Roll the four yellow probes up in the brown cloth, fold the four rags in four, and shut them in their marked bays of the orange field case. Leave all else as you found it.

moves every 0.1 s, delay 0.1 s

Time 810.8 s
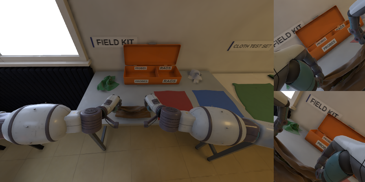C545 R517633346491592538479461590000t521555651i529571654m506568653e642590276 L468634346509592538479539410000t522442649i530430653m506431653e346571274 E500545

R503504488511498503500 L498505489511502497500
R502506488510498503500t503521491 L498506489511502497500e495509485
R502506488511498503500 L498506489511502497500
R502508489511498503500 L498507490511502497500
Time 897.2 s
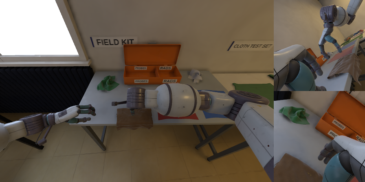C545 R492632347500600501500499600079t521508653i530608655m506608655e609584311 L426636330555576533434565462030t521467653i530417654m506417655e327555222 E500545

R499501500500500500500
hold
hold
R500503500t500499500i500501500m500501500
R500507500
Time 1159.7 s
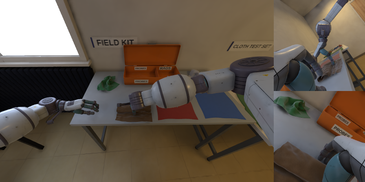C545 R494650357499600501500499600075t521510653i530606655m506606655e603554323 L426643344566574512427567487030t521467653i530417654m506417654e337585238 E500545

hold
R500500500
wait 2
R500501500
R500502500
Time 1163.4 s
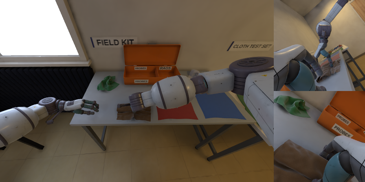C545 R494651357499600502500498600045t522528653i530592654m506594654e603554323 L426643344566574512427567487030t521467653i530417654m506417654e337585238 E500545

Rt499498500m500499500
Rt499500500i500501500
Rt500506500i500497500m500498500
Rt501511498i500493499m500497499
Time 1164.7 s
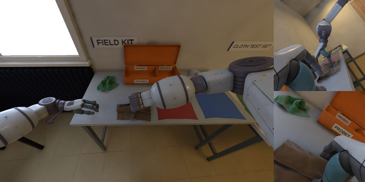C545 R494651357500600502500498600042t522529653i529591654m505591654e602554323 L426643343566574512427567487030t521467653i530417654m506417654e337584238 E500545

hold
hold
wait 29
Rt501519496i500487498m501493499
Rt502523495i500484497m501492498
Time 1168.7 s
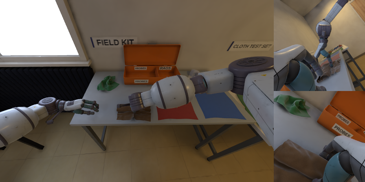C545 R494651357500600502500498600041t521529653i530591655m506591655e602554323 L426643343566574512427567487030t521467653i530417654m506417654e337585238 E500545

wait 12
R500500500
R500499500
R500498501
R500497501
R500496500
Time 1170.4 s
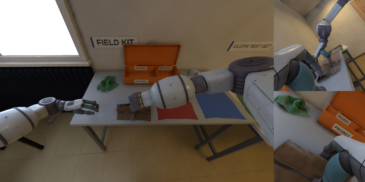C545 R494651357500600502500498600041t521529653i530591655m506591655e602554323 L426643343566574512427567487030t521467653i530417654m506417654e337584238 E500545

R500496500
R500496500
R500496500
R500495500
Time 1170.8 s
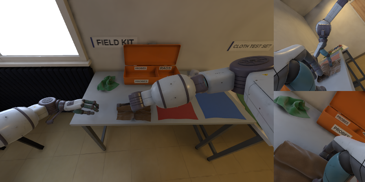C545 R494649357500600502500498600041t521529653i530591655m506591655e603553323 L426643343566574512427567487030t521467653i530417654m506417654e337584238 E500545

R500495500
R500495500500501501500
R500496500
R500496500
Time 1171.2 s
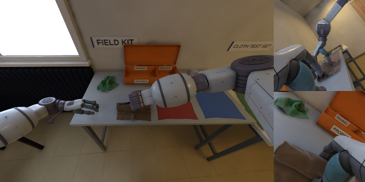C545 R494647357500600502500498600041t521529653i530591655m506591655e603553323 L426643343566574512427567487030t521467653i530417654m506417654e337584238 E500545

R500496500
R500497500
hold
R500499500
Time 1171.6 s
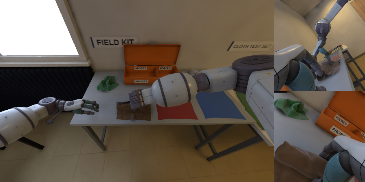C545 R494646357499600502501498600041t521529653i530591655m506591655e604552322 L426643343566574512427567487030t521467653i530417654m506417654e337584238 E500545

hold
hold
hold
hold
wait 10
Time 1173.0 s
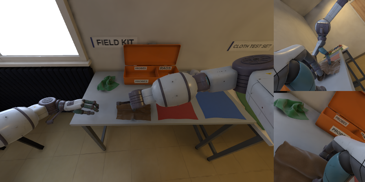C545 R494646357499600502501498600041t521529653i530591655m506591655e604552322 L426643343566574512427567487030t521467653i530417654m506417654e337584238 E500545

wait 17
R500498500
R500497500
R501494501
R501493501e500492501
R501491501
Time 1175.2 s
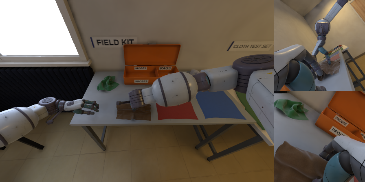C545 R494645357499600502501498600041t521529653i530591655m506591655e604552322 L426643343566574512427567487030t521467653i530417654m506417654e337584238 E500545

R500490500500499499500
R501488501
R501488501
R501489501
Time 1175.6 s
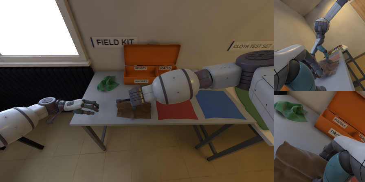C545 R495640358500600502500498600041t521529653i530591655m506591655e605548322 L426642343566574512427567487030t521467653i530417654m506417654e337584238 E500545

R501489501
R501489502501500500500
R502489503
R502489503e502491499
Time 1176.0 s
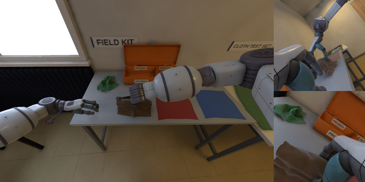C545 R495636358500600502500498600041t521529653i530591655m506591655e605546322 L426642343566574512427567487030t521467653i530417654m506417654e337584238 E500545

R502490504e500489500
R501490504e501491500
R501491504
R502489505
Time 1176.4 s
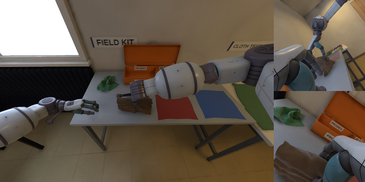C545 R496633359500600502500498600041t521529653i530591655m506591655e606543322 L426643343566574512427567487030t521467653i530417654m506417654e337584238 E500545

R502489505501500500500
R502490504
R502490504
R503490504
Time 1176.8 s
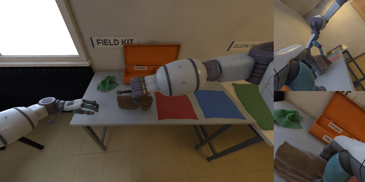C545 R496628361500600503500497600041t521529653i530591655m506591655e607540321 L426642343566574512427567487030t521467653i530417654m506417654e337584238 E500545

R502490505501500500500
R502491504
R501492504
R501494502
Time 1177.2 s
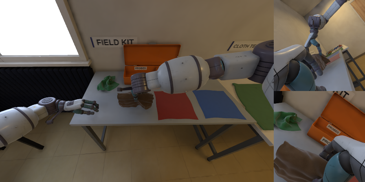C545 R497625363500600504500496600041t521529653i530591655m506591655e609539320 L426642343566574512427567487030t521467653i530417654m506417654e337584238 E500545

R500496501e499494500
hold
R500499501
hold
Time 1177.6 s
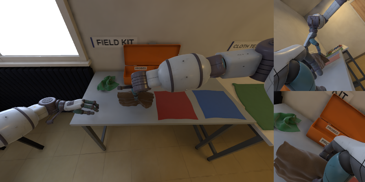C545 R498623364500600504500496600041t521529653i530591655m506591655e609537320 L426643344566574512427567487030t521467653i530417654m506417654e337584238 E500545

hold
hold
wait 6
L500499503
L499497508
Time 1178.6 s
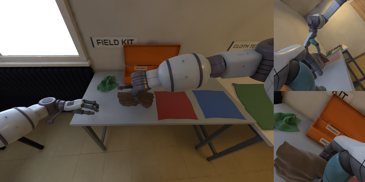C545 R498623364500600504500496600041t521529653i530591655m506591655e609537320 L426643343566574512427567487030t521467653i530417654m506417654e337584238 E500545

L499494514
L499492518500501499500
L498491523
L498490527
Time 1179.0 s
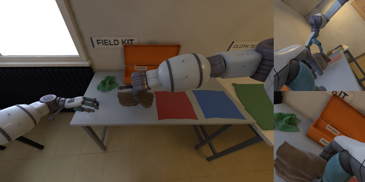C545 R498623364500600504500496600041t521529653i530591655m506591655e609537321 L425641348566574512427567487030t521467653i530417654m506417654e338586241 E500545

L498488529500501500500
L498488529
L498489529501501499500
L499489529
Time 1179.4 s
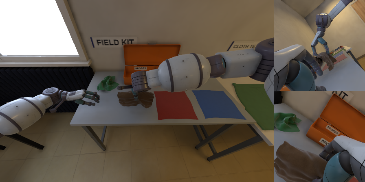C545 R498623364500600504500496600041t521529653i530591655m506591655e609537320 L424636360567573511428568488030t521467653i530417654m506417654e343590250 E500545

L498489529
L498488528500501500500
L498490525
L499491522
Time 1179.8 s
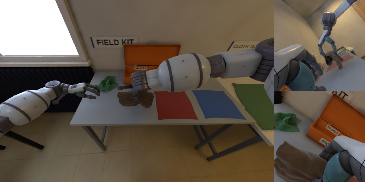C545 R498623364500600504500496600041t521529653i530591655m506591655e609537320 L424632371568572510428569490030t521467653i530417654m506417654e348592260 E500545

L499493516500500499500
L499495511
L500498505
hold
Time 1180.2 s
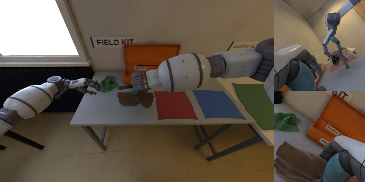C545 R498623364500600504500496600041t521529653i530591655m506591655e609537320 L423629378569572509429570490030t521467653i530417654m506417654e351593267 E500545

hold
hold
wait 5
R501498501
R501496504
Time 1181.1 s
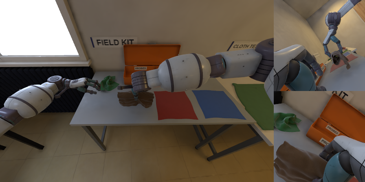C545 R498623364500600504500496600041t521529653i530591655m506591655e609537320 L423628379569572509429570490030t521467653i530417654m506417654e351593267 E500545

R502494508501500500500
R503493510
R505491513501500500500
R505489515501500500500
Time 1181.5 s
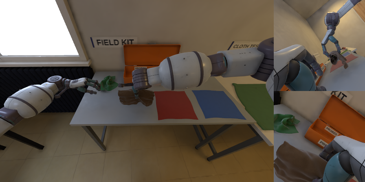C545 R499621367500600504500496600041t521529653i530591655m506591655e609536320 L423628379569572509429570490030t521467653i530417654m506417654e351593267 E500545

R505488516 L500500500
R505488516501500500500e502491498
R506489516502500500500e502491498
R506489517
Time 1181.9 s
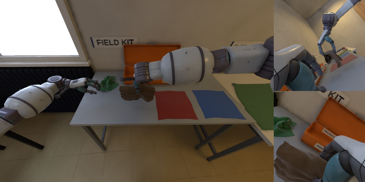C545 R501617374500600505500495600041t521529653i530591655m506591655e611534319 L423629379569572509429570490030t521467653i530417654m506417654e351593267 E500545

R506490516
R505488517
R505490517502501500500
R504492517
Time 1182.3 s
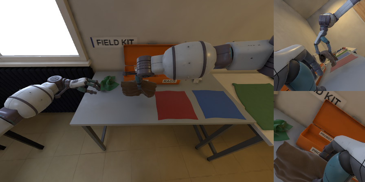C545 R503612381500600506500494600041t521529653i530591655m506591655e612532318 L423629379569572509429570490030t521467653i530417654m506417654e351593267 E500545

R504493518502500500500e499495500
R504493519e499494500
R504495519502500500500e500496500
R504496519
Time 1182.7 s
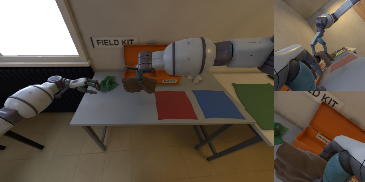C545 R505610388500600508500492600041t521529653i530591655m506591655e612530319 L423629379569572509429570490030t521467653i530417654m506417654e352593267 E500545

R504497520502500500500
R504496520
R504498520502500500500
R503497519
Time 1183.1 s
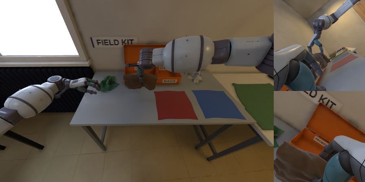C545 R506609396501600510500490600041t521529653i530591655m506591655e611530319 L423628379569572509429570490030t521467653i530417654m506417654e351593267 E500545

R503498519502500500500e496498502
R504497519
R504497519502500500500
R504497520
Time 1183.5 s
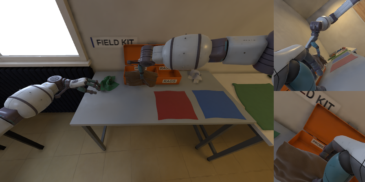C545 R508608405501599511500489599041t521529653i530591655m506591655e609530320 L423629379569572509429570490030t521467653i530417654m506417654e352593267 E500545

R503498520502500500500
R503497520e496500502
R503498519502500500500e494498503
R503497519
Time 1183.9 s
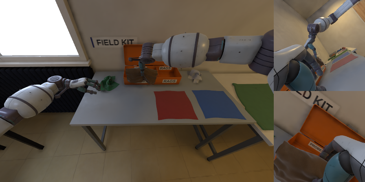C545 R509607413501599513500487599041t521529653i530590654m506591655e607531321 L423629379569572509429570490030t521467653i530417654m506417654e351593267 E500545

R502498519502500501500
R502498520503500501500t502524494
R501499520503500500500
R501499520
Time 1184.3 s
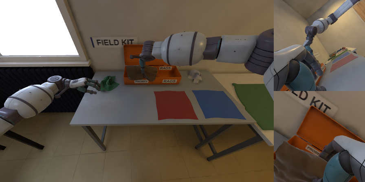C545 R510606421500599515500485599041t521529653i530590654m506591655e605531322 L423628379569572509429570490030t521467653i530417654m506417654e351593267 E500545

R501498520503500500500i499484497e492501504
R501499519503500500500e490500505
R500499519503500500500
R500499520503500500500
